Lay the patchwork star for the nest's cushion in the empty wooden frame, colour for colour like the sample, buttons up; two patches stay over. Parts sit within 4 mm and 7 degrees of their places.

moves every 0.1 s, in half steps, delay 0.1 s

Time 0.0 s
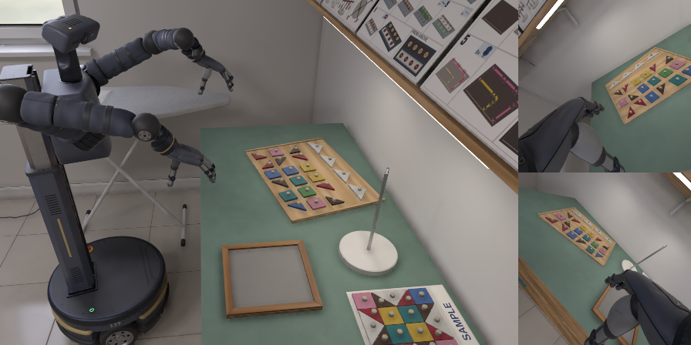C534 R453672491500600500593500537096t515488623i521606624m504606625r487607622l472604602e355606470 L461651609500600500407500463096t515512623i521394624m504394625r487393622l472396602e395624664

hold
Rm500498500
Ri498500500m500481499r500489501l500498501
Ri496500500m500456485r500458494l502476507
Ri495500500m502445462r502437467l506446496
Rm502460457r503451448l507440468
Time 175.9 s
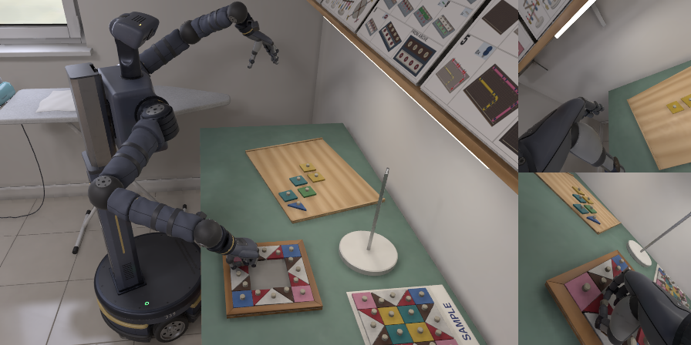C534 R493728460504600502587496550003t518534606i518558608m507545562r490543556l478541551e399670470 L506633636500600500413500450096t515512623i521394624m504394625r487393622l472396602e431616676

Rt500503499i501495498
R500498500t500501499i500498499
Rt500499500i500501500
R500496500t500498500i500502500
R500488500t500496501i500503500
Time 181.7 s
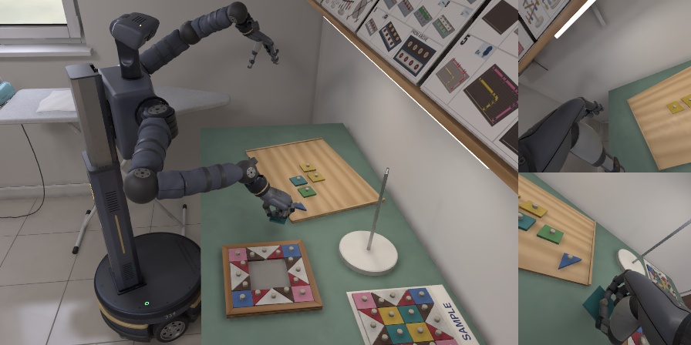C534 R520720503505600500600495494002t518534606i518558608m506544563r490542557l478541551e425661466 L506633636500600500413500450096t515512623i521394624m504394625r487393622l472396602e431616676

R474500403498552501500e459510501
R474500403498552501500
R474500403498552501500
R476500402499554498500
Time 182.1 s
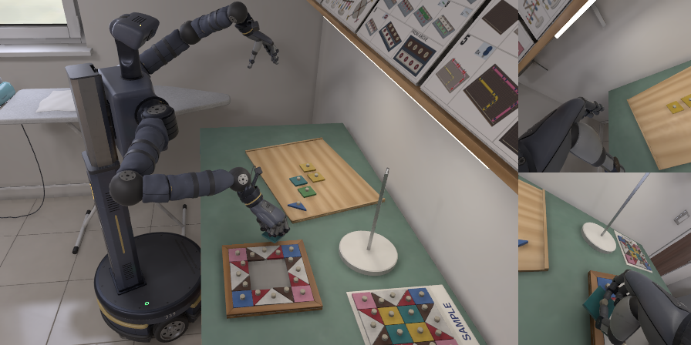C534 R515720482504600498590496456003t518534606i518558608m506545562r490542556l478541551e416663466 L506633636500600500413500450096t515512623i521394624m504394625r487393622l472396602e431616676

R475500405499552498500e484512503
R474498403498552501500
R475500405498552501500
R478504413498546501500
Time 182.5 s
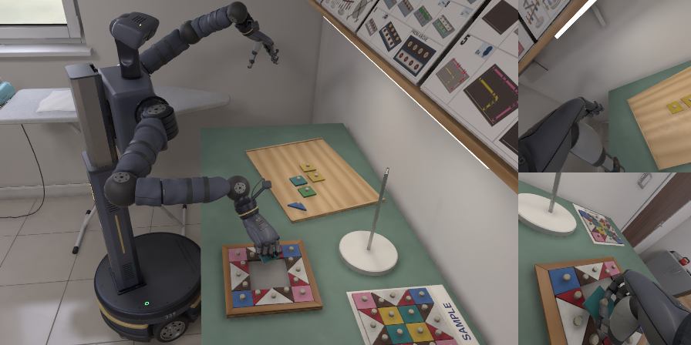C534 R510720461503600497566496425003t518534606i518558608m506545562r490542556l478541551e412665467 L506633636500600500413500450096t515512623i521394624m504394625r487393622l472396602e431616676

R481508426500538500500
R487512448500528500500
R492518470498518501500
R497518487498510501500
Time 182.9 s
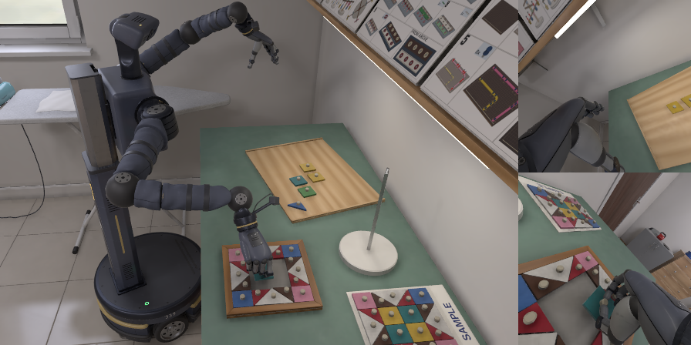C534 R506722447502600497545496411003t518534606i518558608m506545562r490542556l478541551e413665467 L506633636500600500413500450096t515512623i521394624m504394625r487393622l472396602e431616676

R499514496
R499508498
hold
hold
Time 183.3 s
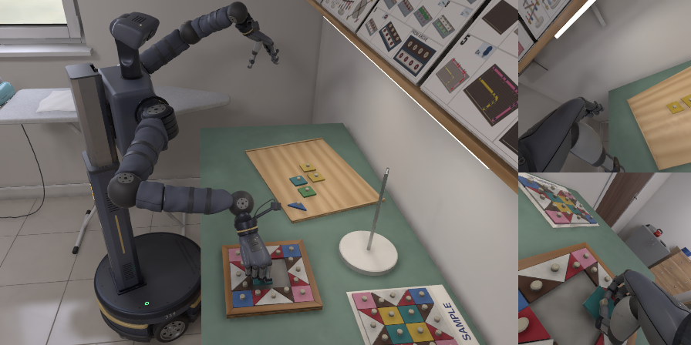C534 R506725446501600496542496409003t518534606i518558608m506545562r490542556l478541551e414665467 L506633636500600500413500450096t515512623i521394624m504394625r487393622l472396602e431616676

hold
R497502500
R497504500500502500500
R497506500e498512501
R500508500e498512501
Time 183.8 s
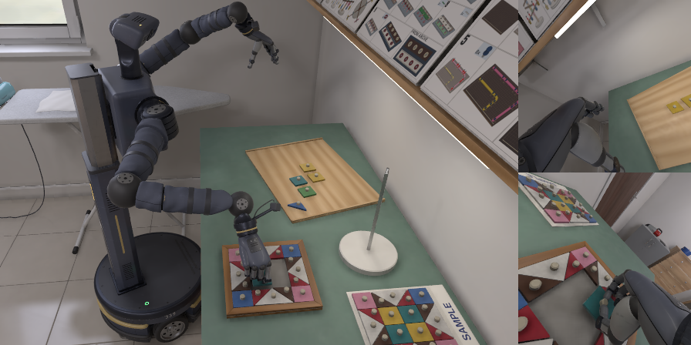C534 R505725446501600496541496409003t518534606i518558608m506545562r490542556l478541551e414665467 L506633636500600500413500450096t515512623i521394624m504394625r487393622l472396602e431616676

R500512500e500502500
R500510500e503502500
R497508497e500502500
R498504494
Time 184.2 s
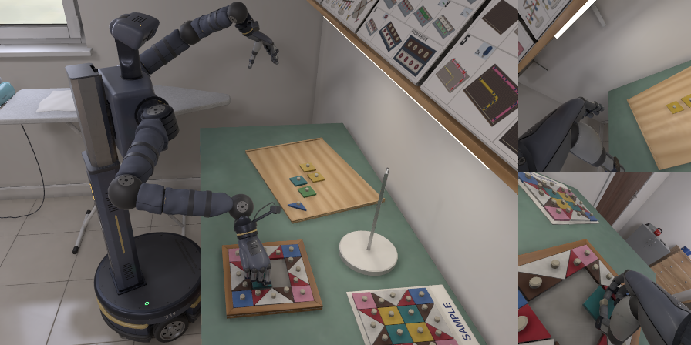C534 R505728446501600496541496409003t518534606i518558608m506545562r490542556l478541551e414667467 L506633636500600500413500450096t515512623i521394624m504394625r487393622l472396602e431616676

R496502493
R495500494
R496500495
hold
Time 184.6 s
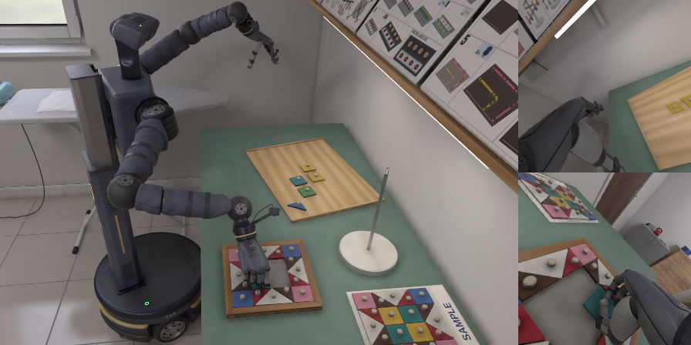C534 R504728444501600496541496409003t518534606i518558608m506545562r490542556l478541551e413667467 L506633636500600500413500450096t515512623i521394624m504394625r487393622l472396602e431616676

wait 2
Rt500503499i500497499
R500498500t500500499i500499500
R500496500t500498500i500501500
R500496500t500497501i500503499
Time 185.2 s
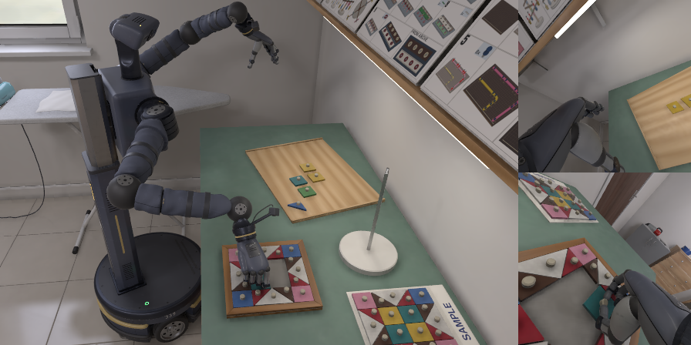C534 R504728444501600496541496409003t518534606i518558608m506545562r490542556l478541551e413667467 L506633636500600500413500450096t515512623i521394624m504394625r487393622l472396602e431616676

R498490501t500496500i500504499
R500482503t500494500i499507500m500499503r500499502l500499501
R501476507t500497500m500499506r500497503l501498505
R505474514r500498506
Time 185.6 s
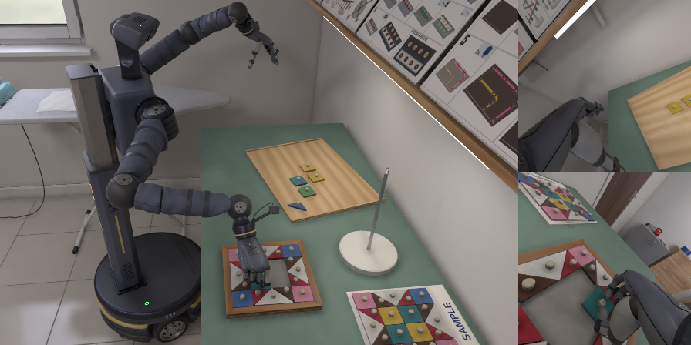C534 R504726444502600496541496409011t518529606i518563607m506545563r490542556l478541551e413666467 L506633636500600500413500450096t515512623i521394624m504394625r487393622l472396602e431616676

R512482538500496500500m500500506r500499504l500499503
R520488562500492500500m500500506l500500502
R525494584500488500500r500500502l500500502
R529498597500482500500m500500503r500500502e531504499
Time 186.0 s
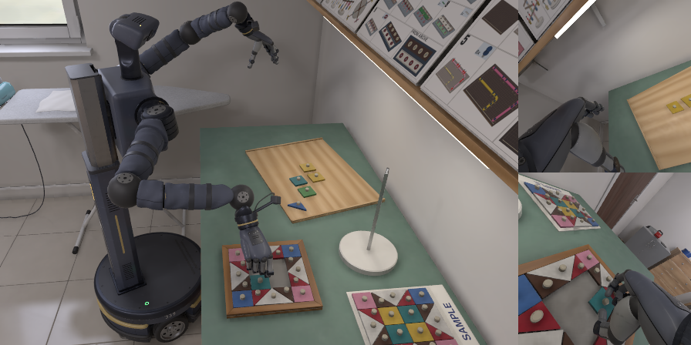C534 R507722452502600496544496410013t518527606i517567608m506544571r490540562l478539556e415665467 L506633636500600500413500450096t515512623i521394624m504394625r487393622l472396602e431616676

R531500603500480500500r500500502l501500502
R531500603500480500500r500500502
R531500603500480500500r500500502l500500502
R531500603500480500500r500500502
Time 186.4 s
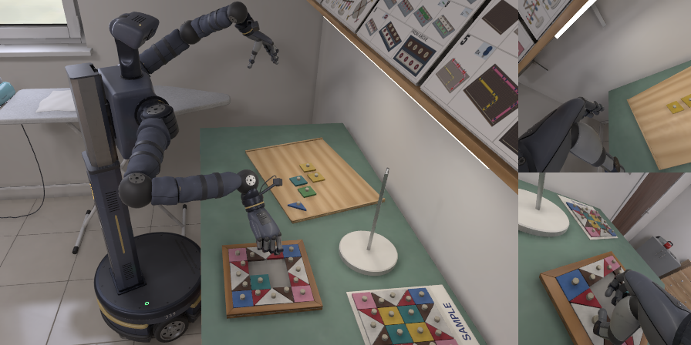C534 R513722473502600496556495417013t518528606i517567608m506544574r490540564l479539558e423665466 L506633636500600500413500450096t515512623i521394624m504394625r487393622l472396602e431616676

R530500601501482502500l500500501e562496504
R531500603501482502500e568498507
R531500603500480500500
R533498601500480500500
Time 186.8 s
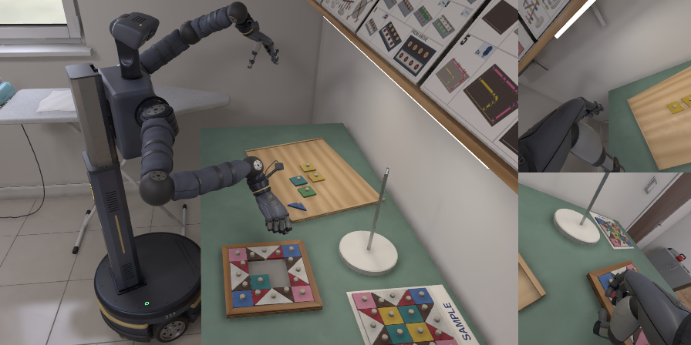C534 R520722495503600496567496426013t518528606i517567608m506544574r490540566l478539560e437663468 L506633636500600500413500450096t515512623i521394624m504394625r487393622l472396602e431616676

R531500603500480500500
R531500603502480499500
R531500603503480500500
R530498601501480502500
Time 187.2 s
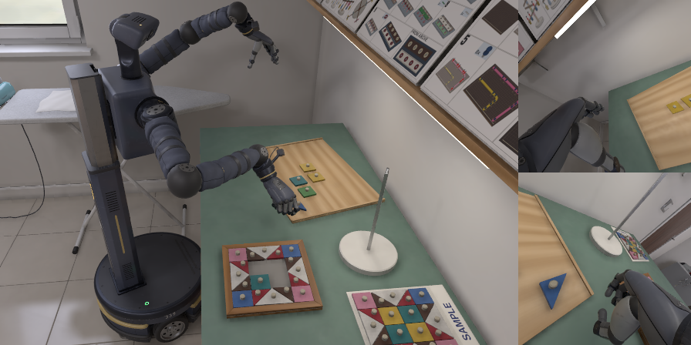C534 R526722518504600496577495437013t518528606i517567608m506544574r490540566l478539560e455660473 L506633636500600500413500450096t515512623i521394624m504394625r487393622l472396602e431616676

R531498603500480500500
R531500603500482500500
R531500603500482500500
R531498603502480499500e569484564
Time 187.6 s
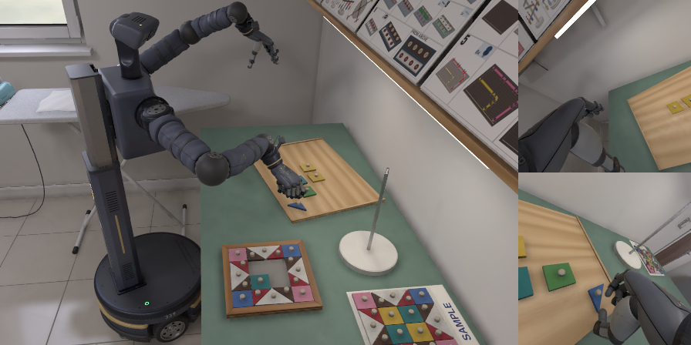C534 R533722540503600497585496448013t518528606i517567608m506544574r490540566l478539560e473657484 L506633636500600500413500450096t515512623i521394624m504394625r487393622l472396602e431616676

R530500601502480499500e563480567
R529502600500480500500
R527510588500482500500
R521516572502486499500
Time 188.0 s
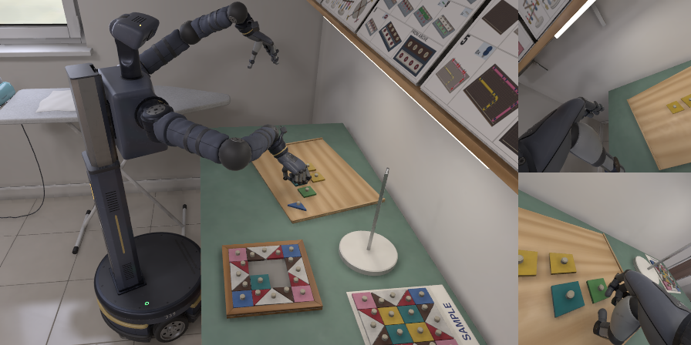C534 R539722562504600498592495461013t518528606i517567608m506544574r490540566l478539560e487653499 L506633636500600500413500450096t515512623i521394624m504394625r487393622l472396602e431616676

R515514548502490499500
R508508527500494500500
R502504511500496500500
hold
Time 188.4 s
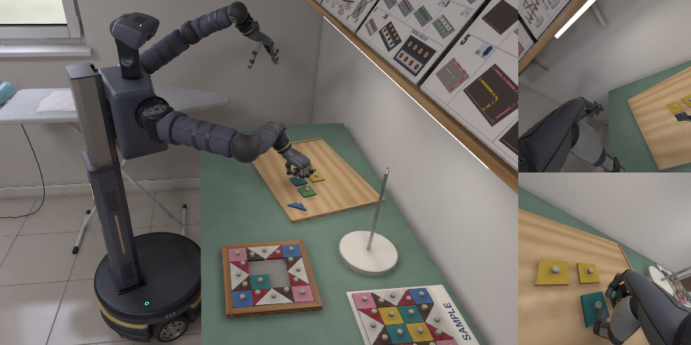C534 R543725573504600498595496469013t518528606i517567608m506544574r490540566l478539560e493654508 L506633636500600500413500450096t515512623i521394624m504394625r487393622l472396602e431616676

hold
R502512499t500504500i501496500
R502524499t500505500i501495500
R500522500i501495500
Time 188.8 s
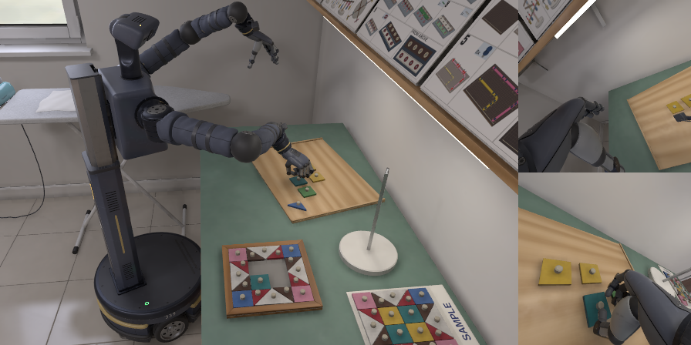C534 R543726574504600498595495470012t518528606i517566608m506544574r490540566l478539560e493654509 L506633636500600500413500450096t515512623i521394624m504394625r487393622l472396602e431616676

R500512500i500495500
Rt500501500i500495500
Rt500501500i500495500
Rt500499500i500499500
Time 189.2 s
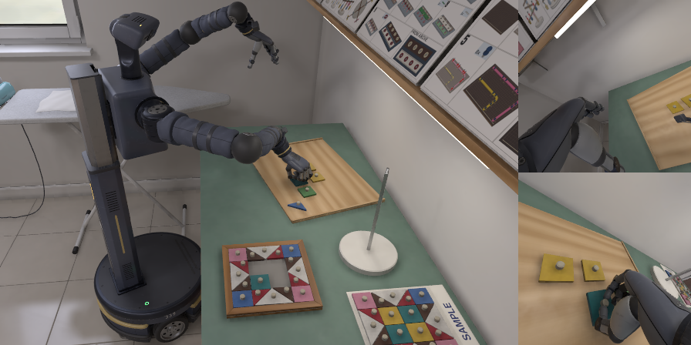C534 R543729574504600498595495470004t518533607i518560608m506544574r490540566l478539560e493655509 L506633636500600500413500450096t515512623i521394624m504394625r487393622l472396602e431616676

Rt500501498i500498498r500500499l500500499
Rt501504498i501496497m500500497r500500497l501500497
R498498501t501506497i501495497
R498488501m500500497r500500497l501501497
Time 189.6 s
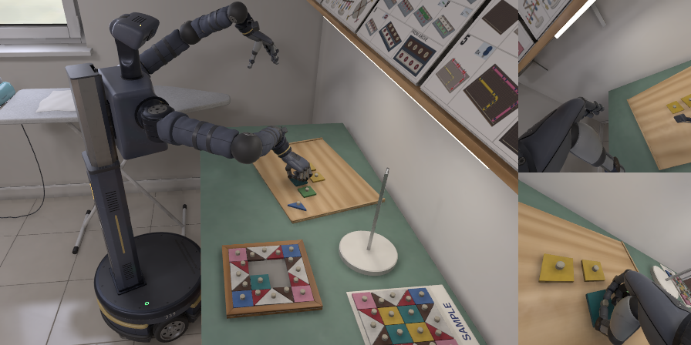C534 R543729574504600498595495470004t518533606i518558607m506544573r490540565l479539558e493655509 L506633636500600500413500450096t515512623i521394624m504394625r487393622l472396602e431616676

R499478498t500505498i501494498m500500497r500500497l501500497
R498470494t500505498m500500497r500500497l500500498
R497466487m500500497r500500497l500500498
R492468467500502500500i501494497m500500497r500501497l500500498
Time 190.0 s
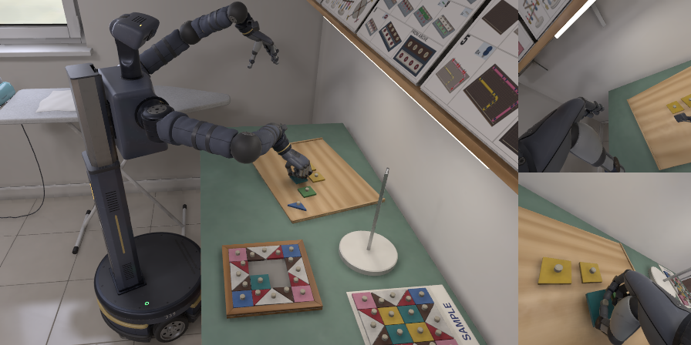C534 R543725573504600498595495470003t518534606i518558608m506544569r490540561l479539555e493654508 L506633636500600500413500450096t515512623i521394624m504394625r487393622l472396602e431616676

R487474442500504500500
R481484421500506500500m500500497r500501498l500501498
R478494408500506500500
R477500403500506500500
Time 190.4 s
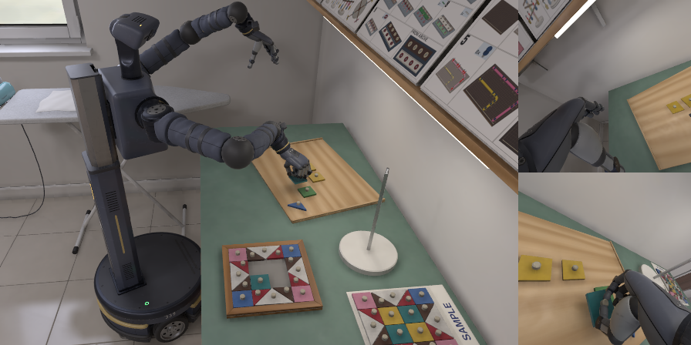C534 R541720562505600498594495467002t518534606i518558608m506544565r490541558l479540553e486654497 L506633636500600500413500450096t515512623i521394624m504394625r487393622l472396602e431616676

R478500402500506500500m500501498r500501499l500501499
R476500402500508500500
R476500402500508500500
R477500403498506501500r499501499
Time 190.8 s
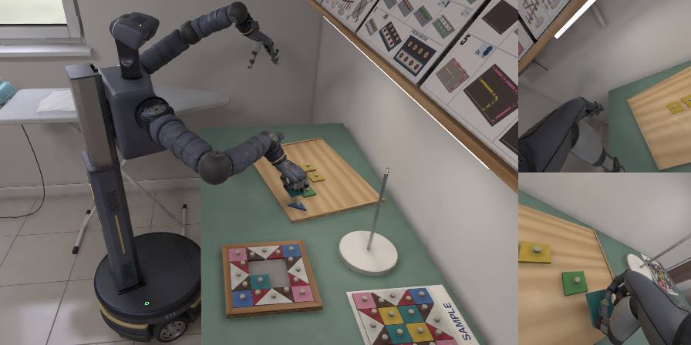C534 R536720541505600498593495462003t518534606i518558608m506545563r490541557l478541551e470657482 L506633636500600500413500450096t515512623i521394624m504394625r487393622l472396602e431616676

R477500403498506501500e415520457
R477500401500508500500e411528461
R478500402500508500500
R477500403500508500500
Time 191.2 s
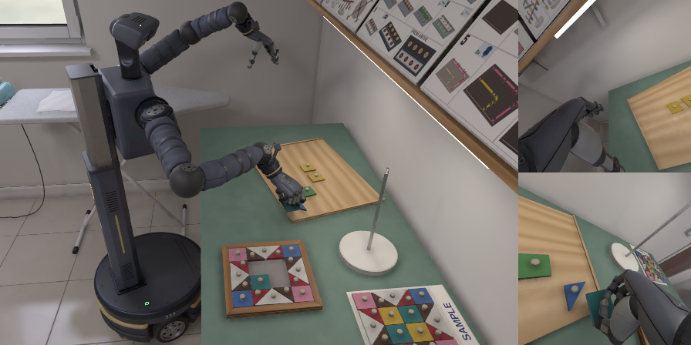C534 R531720520504600498591495458003t518534606i518558608m506545563r490542556l478541551e451661472 L506633636500600500413500450096t515512623i521394624m504394625r487393622l472396602e431616676

R476500402500508500500
R476498402500506500500
R477498403500506500500
R478500402500508500500e437510494
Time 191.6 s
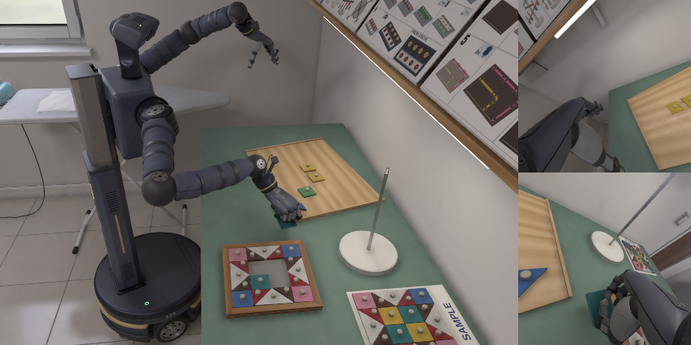C534 R526720498504600498588496453003t518534606i518558608m506545563r490542556l478541551e434664467 L506633636500600500413500450096t515512623i521394624m504394625r487393622l472396602e431616676

R477500401500508500500e439512497
R477500403499508498500e443508499
R478500405499508498500e456504501
R479504412498506501500
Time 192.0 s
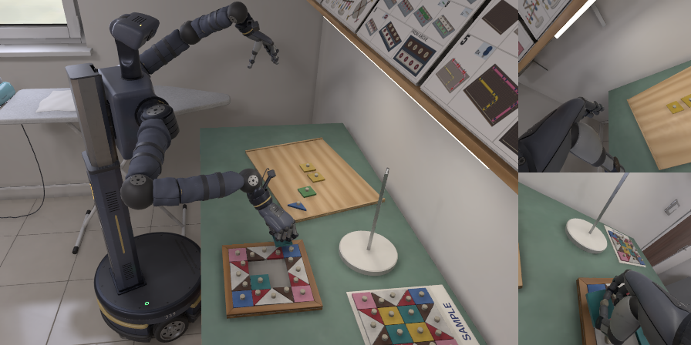C534 R521720477504600498585495448003t518534606i518558608m506545563r490542556l478541551e421666467 L506633636500600500413500450096t515512623i521394624m504394625r487393622l472396602e431616676

R482508425500504500500
R487514448500504500500
R491518468
R497518484
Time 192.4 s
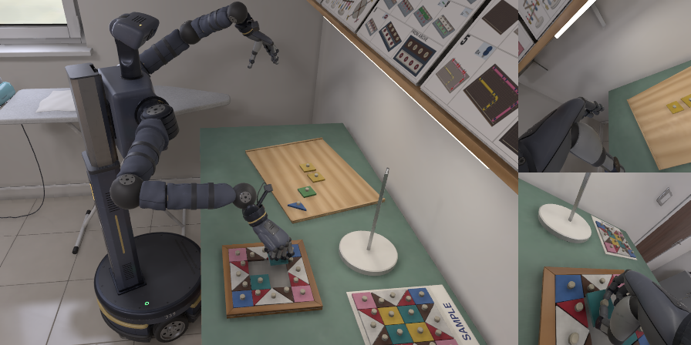C534 R518722461504600498583496445003t518534606i518558608m506545563r490542556l478541551e415666467 L506633636500600500413500450096t515512623i521394624m504394625r487393622l472396602e431616676

R499514496
R500508500
hold
hold
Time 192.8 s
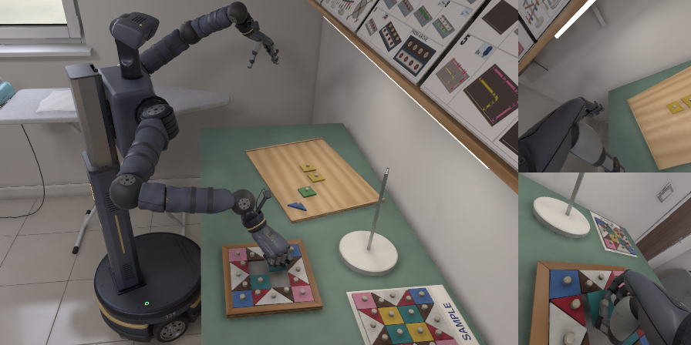C534 R517725459504600498583496445003t518534606i518558608m506545563r490542556l478541551e415666467 L506633636500600500413500450096t515512623i521394624m504394625r487393622l472396602e431616676

hold
R500500503500510500500
R498502504500518500500
R500508503
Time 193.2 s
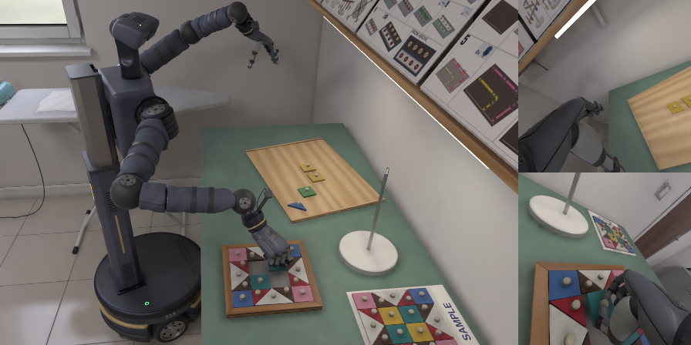C534 R517725459504600498581496441003t518534606i518558608m506545563r490542556l478541551e415667467 L506633636500600500413500450096t515512623i521394624m504394625r487393622l472396602e431616676

R498512501500504500500
R500512500e498512501
R500510500e498512501
R498506501500498500500e500502500
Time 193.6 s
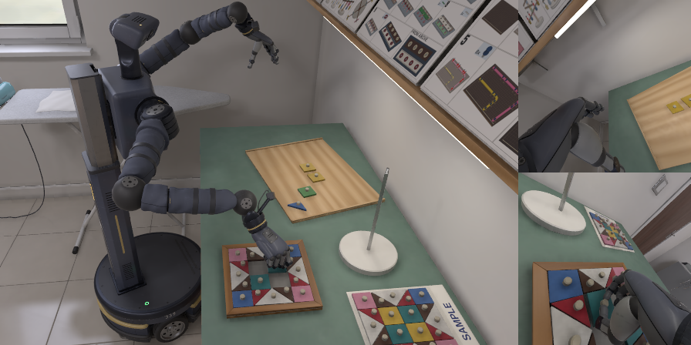C534 R517727460504600497578496438003t518534606i518558608m506545563r490542556l478541551e416668467 L506633636500600500413500450096t515512623i521394624m504394625r487393622l472396602e431616676

R500504503500496500500
R501502504500496500500
R501502504500496500500
hold
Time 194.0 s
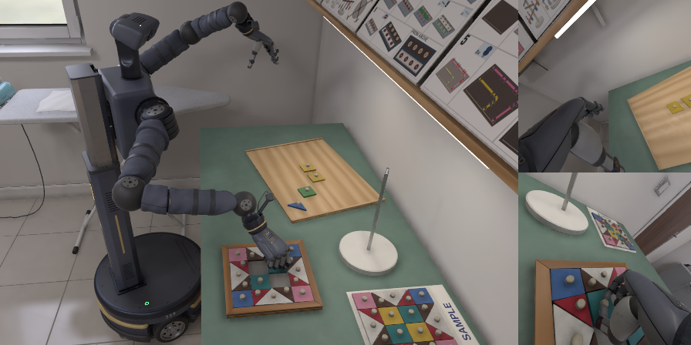C534 R517728460504600497580496440003t518534606i518558608m506545563r490542556l478541551e416668467 L506633636500600500413500450096t515512623i521394624m504394625r487393622l472396602e431616676

R500500500
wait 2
R500498500t500504498i501495497r500501500
Rt500501499i500498499r500501500
R500498500t500499500i500501500r500499500
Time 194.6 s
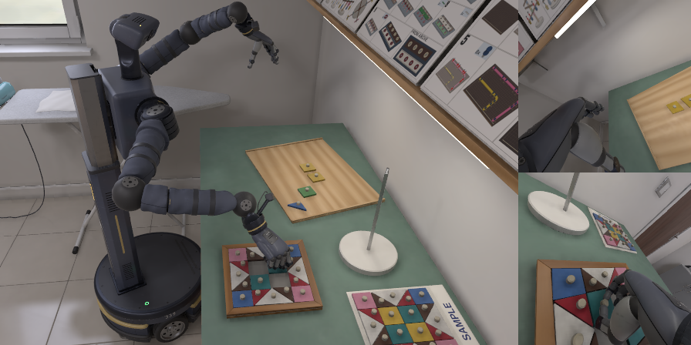C534 R518728460504600497580496441003t518534606i518558608m506545563r490542556l478541551e416668467 L506633636500600500413500450096t515512623i521394624m504394625r487393622l472396602e431616676

R500496500t500497501i500502500r500499500
R500488500t500496500i500503500
R500482503t500495501i499504499
R501476507t500496500i499506499m500499505r500500503l500500503
